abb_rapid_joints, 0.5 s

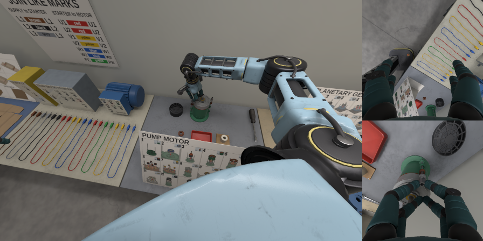R joints 79 50 -92 88 -110 85 -149, 525 -316 168, 5 -24 -97, 99 16 1, 6, tips 19 -12 131, 19 11 132, -19 7 131, -19 -6 131. L joints 136 83 -123 113 -80 100 29, 399 383 354, 0 0 -100, 100 0 0, 112, tips 19 66 131, 19 -66 131, -19 -66 131, -19 66 131. Torso joints 848. Base. Head -26 57. Camera 117 -30 685, 48 -24 -84, -43 -90 0
T_ROB_R: MoveAbsJ [78.5,50.1,-92.4,88.0,-109.6,85.3,-148.6], vmax, fine, tool0;
T_ROB_R: g_MoveTo 6.3;
T_ROB_R: Set_thumb [18.6,-12.0,131.2];
T_ROB_R: Set_index [18.6,10.5,131.6];
T_ROB_R: Set_middle [-18.6,7.1,131.1];
T_ROB_R: Set_ring [-18.6,-6.1,131.2];
T_ROB_L: MoveAbsJ [136.2,82.6,-123.0,112.8,-80.0,99.9,29.4], vmax, fine, tool0;
T_ROB_L: g_MoveTo 111.7;
T_ROB_L: Set_thumb [18.6,66.1,131.0];
T_ROB_L: Set_index [18.6,-66.1,131.0];
T_ROB_L: Set_middle [-18.6,-66.1,131.0];
T_ROB_L: Set_ring [-18.6,66.1,131.0];
Set_torso [848.4];
Set_base [0.0,0.0,0.0];
Set_head [-25.8,57.3];

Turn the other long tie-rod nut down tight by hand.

T_ROB_R: MoveAbsJ [77.2,46.8,-90.1,81.9,-105.7,90.7,-125.5], vmax, fine, tool0;
T_ROB_R: g_MoveTo 0.0;
T_ROB_R: Set_thumb [18.6,5.5,123.1];
T_ROB_R: Set_index [18.6,-16.9,116.5];
T_ROB_R: Set_middle [-18.6,-16.4,116.5];
T_ROB_R: Set_ring [-18.6,17.4,116.6];
T_ROB_L: MoveAbsJ [136.2,82.5,-123.0,112.7,-80.0,99.8,29.4], vmax, fine, tool0;
Set_base [-0.1,0.0,0.0];
Set_head [-25.6,57.3];
